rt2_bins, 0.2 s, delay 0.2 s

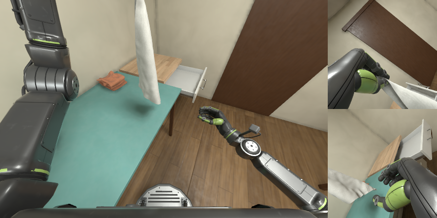R 439 -182 997, 37 93 -1, 93 -37 0, 33, tips 15 23 124, 21 71 126, 4 71 125, -12 71 121, -27 73 109. L 567 69 1399, 47 -41 -78, -27 78 -57, 0, tips 14 -41 124, 21 -49 125, 4 -51 127, -13 -47 122, -28 -49 109. Base. Head 0 48. Camera 101 -1 1403, 67 0 -74, 0 -100 0

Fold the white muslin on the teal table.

0 128 128 128 128 128 128 168 128 128 128 128 128 128 128 128 128 128 128 128 128 128 128 124 128 126 136 117 115 255 128 128 128 128 128 128 128 128 128 128 128 128 128 128 128 128 128 128 128 128
